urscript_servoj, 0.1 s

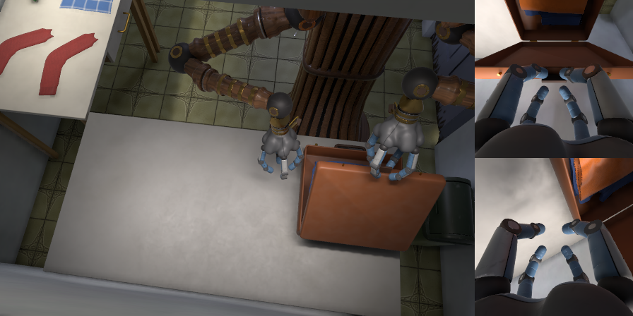R joints 79 70 -96 147 54 -86 51, 520 -249 199, 42 14 -90, 87 22 44, 55, tips 0 -37 179, 37 0 179, 0 37 179, -38 0 179. L joints 36 108 -74 132 84 -94 53, 569 38 441, 51 0 -86, -61 71 -36, 40, tips 0 30 179, 30 0 179, 0 -30 179, -30 0 179. Torso joints 346. Base. Camera 952 -327 1477, -33 -6 -94, -13 99 -2
servoj([1.3723, 1.2272, -1.6699, 2.5628, 0.9473, -1.4959, 0.8935]) # right
rq_move(183) # right
set_thumb([0.000, -0.037, 0.179]) # right
set_index([0.037, 0.000, 0.179]) # right
set_middle([0.000, 0.037, 0.179]) # right
set_ring([-0.038, 0.000, 0.179]) # right
servoj([0.6236, 1.8863, -1.2878, 2.3041, 1.4586, -1.6354, 0.9248]) # left
rq_move(202) # left
set_thumb([0.000, 0.030, 0.179]) # left
set_index([0.030, 0.000, 0.179]) # left
set_middle([0.000, -0.030, 0.179]) # left
set_ring([-0.030, 0.000, 0.179]) # left
set_torso([0.346])
set_base([0.000, 0.000, 0.0000])

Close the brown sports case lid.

rq_move(182) # right
set_thumb([0.000, -0.038, 0.179]) # right
set_middle([0.000, 0.038, 0.179]) # right
servoj([0.6238, 1.8845, -1.2904, 2.3013, 1.4553, -1.6341, 0.9214]) # left
rq_move(203) # left
set_base([0.000, 0.000, 0.0001])
